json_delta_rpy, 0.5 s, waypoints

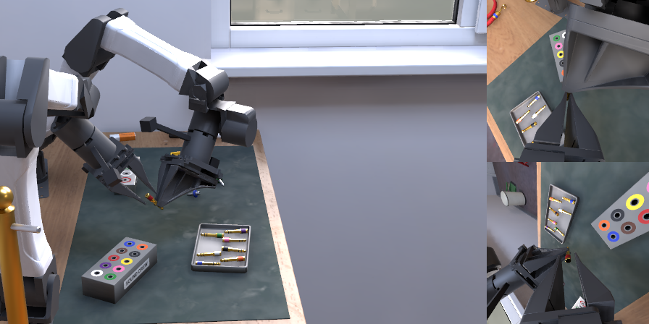R 269 -62 120, 63 8 -78, -74 -26 -62, 23. L 294 -52 100, -41 -49 -77, -46 84 -29, 5. Camera 135 -1302 767, 22 88 -43, 97 -24 1

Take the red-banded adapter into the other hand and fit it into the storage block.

{"right": {"position": {"x": 0.1, "y": 0.4, "z": 0.1}, "rotation": {"roll": -0.1, "pitch": 0.1, "yaw": -0.2}, "grip": 0.04}, "left": {"position": {"x": 0.0, "y": -0.1, "z": 0.1}, "grip": 0.00}}
